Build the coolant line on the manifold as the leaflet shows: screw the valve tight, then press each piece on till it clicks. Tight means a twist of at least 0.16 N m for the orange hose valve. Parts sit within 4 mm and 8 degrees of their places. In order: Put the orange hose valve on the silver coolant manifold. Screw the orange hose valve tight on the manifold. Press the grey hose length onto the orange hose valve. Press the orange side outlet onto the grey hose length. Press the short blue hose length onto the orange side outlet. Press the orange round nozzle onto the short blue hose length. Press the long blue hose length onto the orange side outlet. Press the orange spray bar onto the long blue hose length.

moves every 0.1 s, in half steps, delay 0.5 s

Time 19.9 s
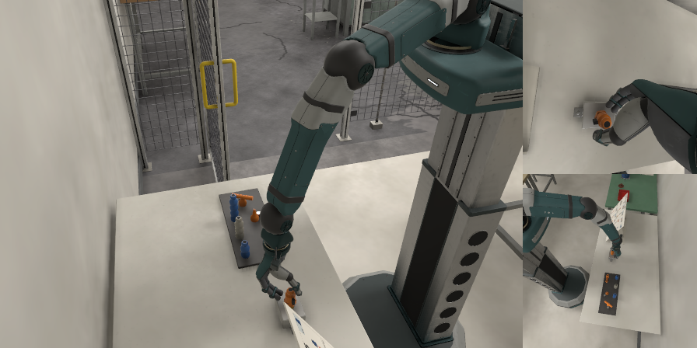C536 R509720424558580481424560525050t516514624i521579625m504579625e539584456

R515500489500384500500
R517500493500382500500
R518500500500382500500
R518498502500384500500
R518498506500386500500
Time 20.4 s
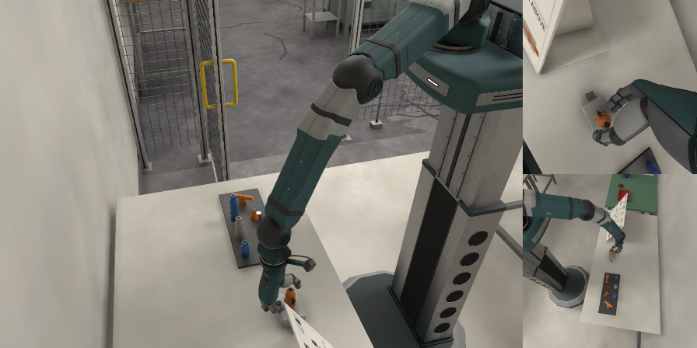C536 R510720422545580541441561446050t516514624i521579625m504579625e543590453

R517500508500386500500
R513500511500388500500
R511500515500390500500
R507500517500392500500
R505500516500392500500
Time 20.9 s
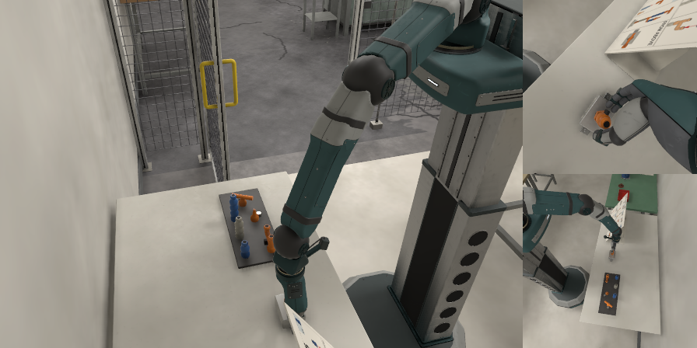C536 R512720422485580558520560423050t516514624i521579625m504579625e547588447

R503500516500398500500t500505500i500495500m501495500
R499500512500418500500
R497498508500442500500t500505500i500495500m500495500
R497500506500468500500t499504500i500496500m500495500
R496500502t499504500i500496500m500495500
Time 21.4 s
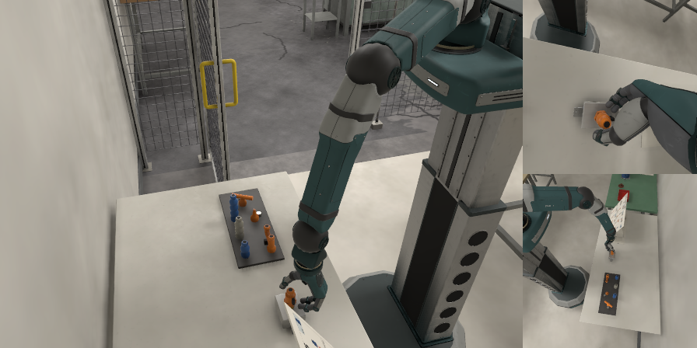C536 R514720424442580518576560476050t516514624i521579625m504579625e548581444

R496500500t500504500i500496500m500495500
R496500500t500504500i500496500m500495500
Rt500504500i500496500m500495500
R498500500t500504500i500496500m500495500
Rt500502500i500499500m500499500
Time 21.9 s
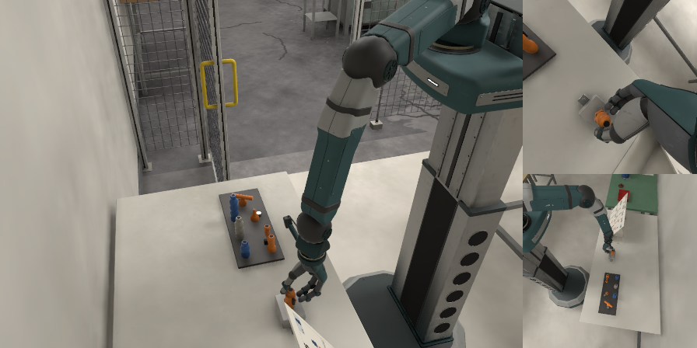C536 R513720425441579484577561520037t515520624i521572625m504572625e546578445

R498500500500500500500t501507498i500497499m500498498
R498500498500504500500t501512497i500494498m500496498
R500500496500522500500t501510497
R501500494500544500500t500508498i499495499m500497499
R501502490500572500500t500506499i499500500
R499500488500592500500t500508499i500499500m500496499
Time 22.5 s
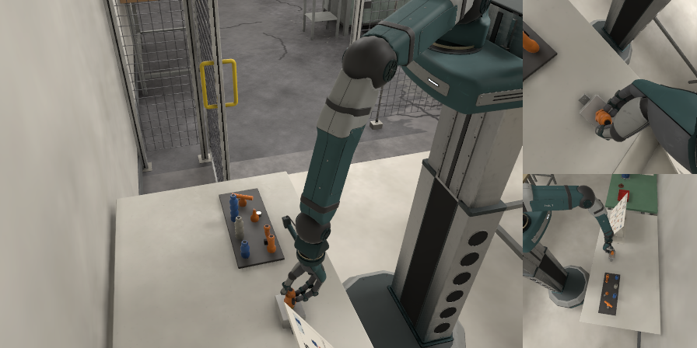C536 R513719425442580484577560520029t515523625i521568625m504567626e546578446

R497500488500604502500t501510498i500498500
R495502488500608502500t501511498i500497500m500495499
R493502489500610502500i500496499
R491502491500612502500t501511497
R489502493500614500500
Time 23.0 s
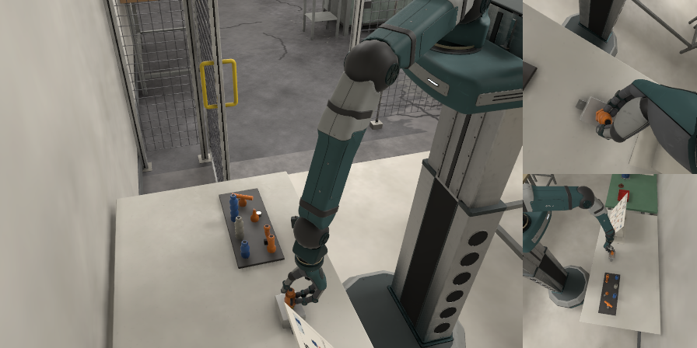C536 R513720424441580509579560489027t515525624i521566624m504567625e547580445

R486502495500614500500m501495498
R486500499500614502500
R486500503500616502500
R486500505500618500500
R487502507500616500500
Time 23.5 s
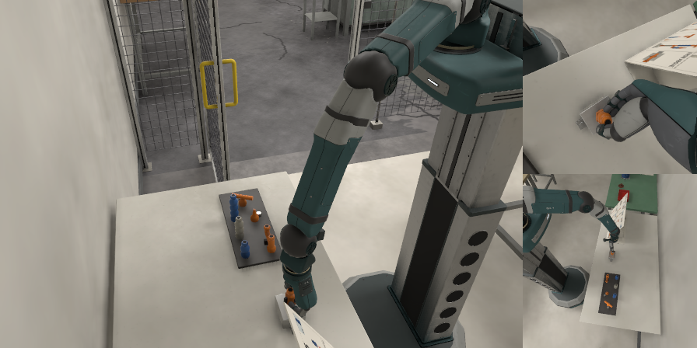C536 R512720423476580555532560427026t515525624i521565625m504567625e548585446

R489502511500616500500
R493500511500616500500
R495500514500616500500
R499500514500614498500
R501500514500612498500
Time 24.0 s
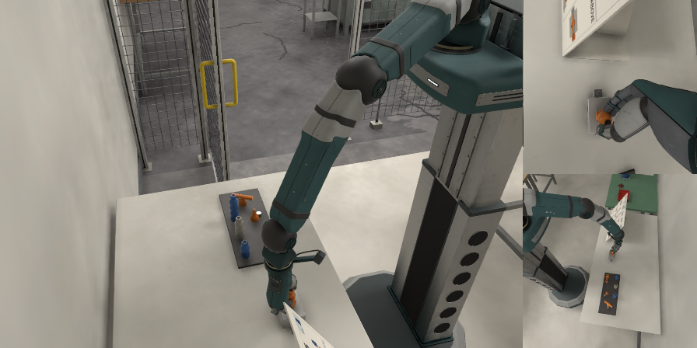C536 R511720423536580548452560436026t515525624i521565624m504568625e545590451

R505500514500610498500
R507500513500610498500
R509502511500608498500
R509502509500606498500
R511500507500604498500
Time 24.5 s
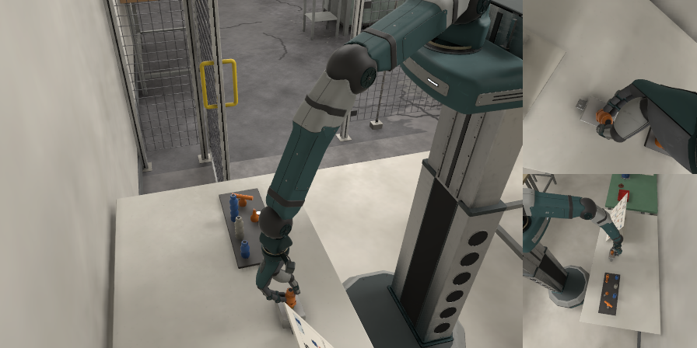C536 R510720424559580491421560511026t515525624i521565624m504568625e540585455

R514500503500602498500
R514500501500602498500
R512500499500600500500
R512500497500596500500
R510500497500580500500
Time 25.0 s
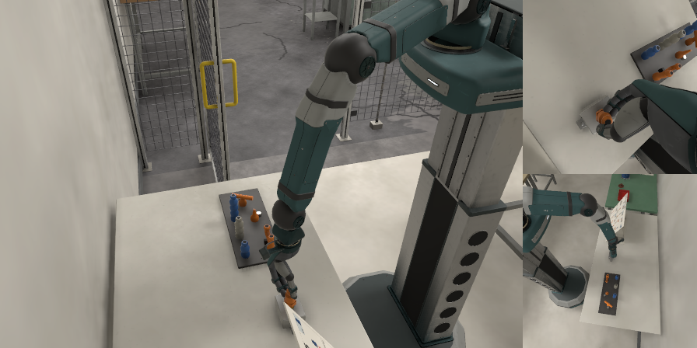C536 R511720425525580445466560572026t515525624i521565624m504568625e539580455

R506500497500558500500t502507499i499499500m500495499
R504500498500530500500
hold
hold
Rt500505499i500499500m500497499
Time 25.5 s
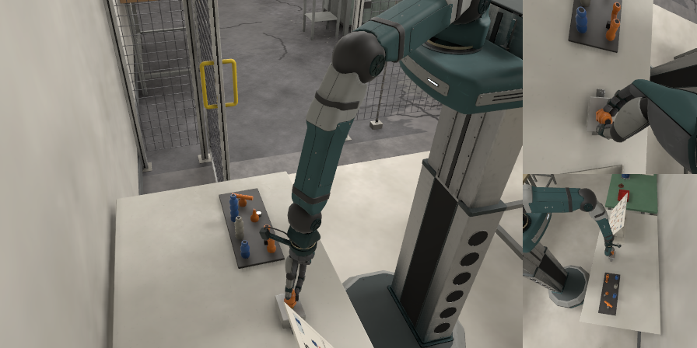C536 R512720425473580446536560571026t515525624i521566625m504568625e542577450

R502500502t500502500m500499500
Rt500499500i500501500m500501500
R502502504t500497500i500504500m500504500
R502500504t500496500i500506500m500507500
R502500504500498500500t500490499i500511500m500511500
R500500504500482500500t499490499
R494500503500460500500t499494500
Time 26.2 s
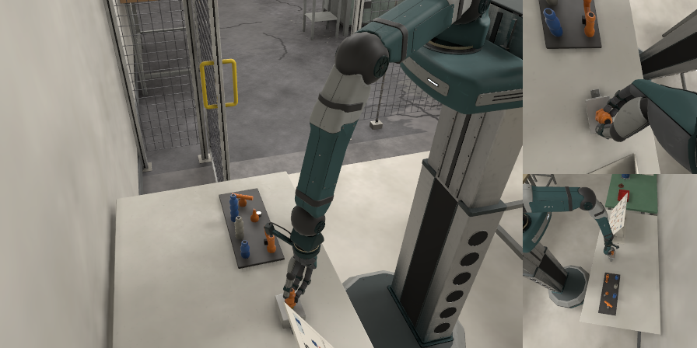C536 R512720425463580453549560563027t516525624i521566625m504567625e543577449

R488498503500434500500t499499500i500502500
R486500503500414500500
R486500503500406500500t500502500
R486500501500404500500
R484500495500402500500
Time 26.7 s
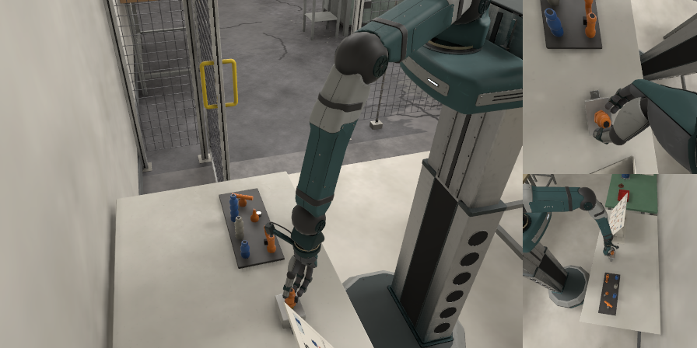C536 R513720426466580451546560566047t516515624i521577625m504578625e543577449

R487500493500400500500
R487498491500396500500
R489500489500396500500
R491500487500394500500
R493500483498394500500
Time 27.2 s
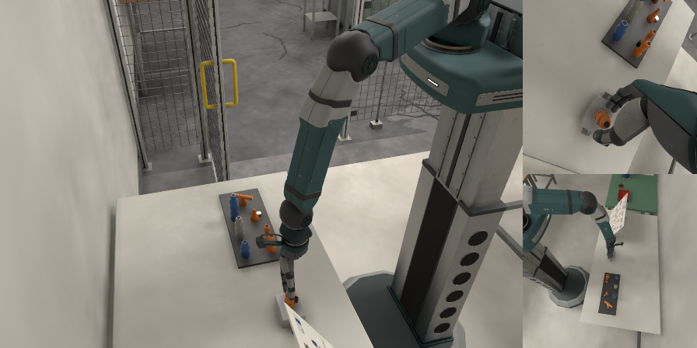C536 R511720426509580441489560579050t515514624i521578625m504579625e539579454

R497500484498392500500
R502500482498390500500
R506500482500388500500
R507498485500386500500
R511500487500386500500
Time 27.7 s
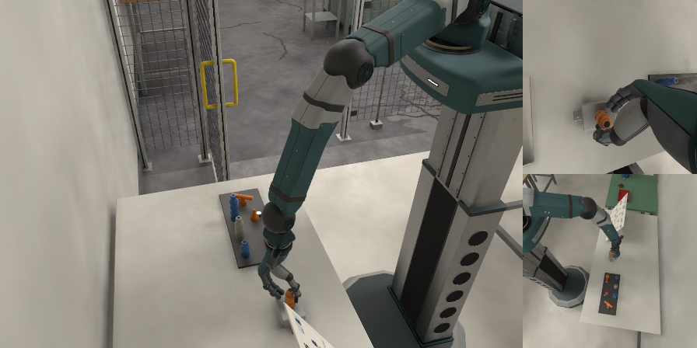C536 R509720425554580473429560537049t515514624i521578625m504579625e539584456

R513500489498390502500t500505500i500496500m500495500
R515500493500410500500
R510500497500434500500t500505500i500496500m500495500
R506500503500464500500t500504500i500496500m500495500
Rm500495500
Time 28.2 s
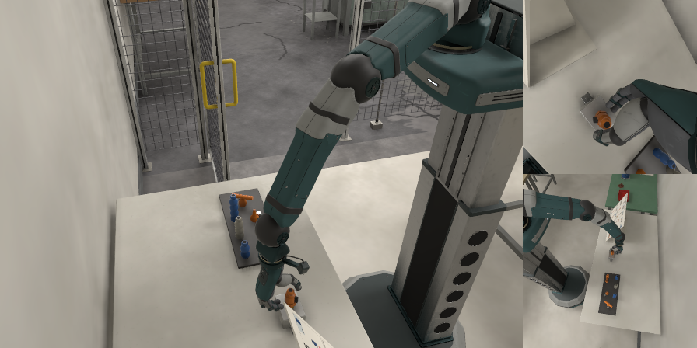C536 R510720422552579532432561459049t515514624i521578625m504579625e543590453

R500500504t500503500i500496500m500495500
R500500504t500504500i500497500m500495500
Ri500497500m500495500
Rt500504500i500497500m500495500
Rt500499500i500497500m500499500
